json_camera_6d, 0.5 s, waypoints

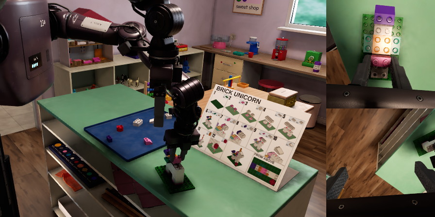R -7 6 682, -5 92 38, 4 -38 92, 110. L 49 172 1010, -14 79 60, 94 -9 34, 30. Base. Camera 644, 5 -92 -38
{"right": {"position": [-0.007, 0.006, 0.682], "rotation": [-0.998, -0.061, 0.019, 0.041, -0.381, 0.923], "gripper": 0.110}, "left": {"position": [0.049, 0.172, 1.010], "rotation": [-0.322, -0.604, 0.729, 0.937, -0.093, 0.336], "gripper": 0.030}, "base": [0.000, 0.000, 0.000]}

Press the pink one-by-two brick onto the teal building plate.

{"right": {"position": [-0.007, 0.006, 0.682], "rotation": [-0.998, -0.062, 0.019, 0.041, -0.381, 0.924], "gripper": 0.110}, "left": {"position": [0.049, 0.175, 1.014], "rotation": [-0.322, -0.604, 0.729, 0.937, -0.093, 0.337], "gripper": 0.020}, "base": [0.000, 0.000, 0.000]}
